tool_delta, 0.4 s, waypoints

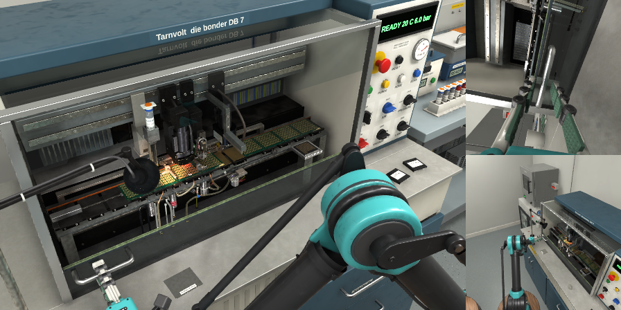R -282 734 607, -54 0 84, 0 100 1, 32. Camera 802, 0 57 82, 100 1 0

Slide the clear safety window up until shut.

R500500500500500501468
